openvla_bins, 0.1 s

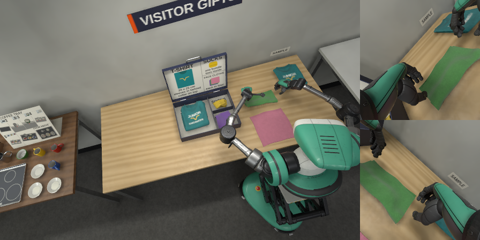R 752 -222 1574, 9 47 88, -38 -80 46, 31, tips 15 24 124, 21 69 125, 4 70 125, -12 70 122, -28 72 109. L 527 -178 1590, 23 44 87, -19 90 -40, 31, tips 15 -24 124, 21 -70 126, 4 -70 125, -13 -70 122, -28 -72 109. Base. Camera 2270, -16 -46 -87

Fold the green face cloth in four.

126 127 132 128 129 131 81 128 128 128 128 128 128 128 128 128 128 128 128 128 128 128 128 129 130 127 126 121 83 128 128 128 128 128 128 128 128 128 128 128 128 128 128 128 128 128 128
